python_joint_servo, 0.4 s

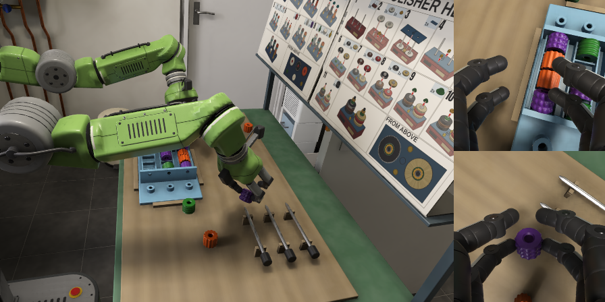R joints 5 -2 85 19 45 -91 75, 664 -174 110, 45 26 -86, 58 -81 6, 15, tips 18 -17 145, 18 14 144, -18 20 146, -18 -22 146. L joints 6 -12 77 40 80 -117 54, 564 85 107, 18 -63 -75, -97 -23 -4, 43, tips 18 30 147, 18 -30 147, -18 -30 147, -18 30 147. Torso joints 723. Base. Camera 424 -713 582, 25 80 -54, 97 -24 9
right.servo_j([0.090, -0.035, 1.489, 0.329, 0.790, -1.593, 1.308])
right.gripper.move(0.015)
right.move_thumb(0.018, -0.017, 0.145)
right.move_index(0.018, 0.014, 0.144)
right.move_middle(-0.018, 0.020, 0.146)
right.move_ring(-0.018, -0.022, 0.146)
left.servo_j([0.105, -0.202, 1.346, 0.706, 1.398, -2.050, 0.936])
left.gripper.move(0.043)
left.move_thumb(0.018, 0.030, 0.147)
left.move_index(0.018, -0.030, 0.147)
left.move_middle(-0.018, -0.030, 0.147)
left.move_ring(-0.018, 0.030, 0.147)
torso.move(0.723)
base.move(0.000, 0.000, 0.000)

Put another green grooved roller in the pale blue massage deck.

right.servo_j([-0.055, 0.054, 1.437, 0.216, 0.741, -1.742, 1.401])
right.move_index(0.018, 0.015, 0.144)
right.move_middle(-0.018, 0.014, 0.144)
right.move_ring(-0.018, -0.015, 0.144)
left.servo_j([0.318, 0.056, 1.101, 0.548, 1.549, -1.916, 0.725])
left.gripper.move(0.044)
left.move_thumb(0.018, 0.029, 0.147)
left.move_index(0.018, -0.029, 0.147)
left.move_middle(-0.018, -0.029, 0.147)
left.move_ring(-0.018, 0.029, 0.147)
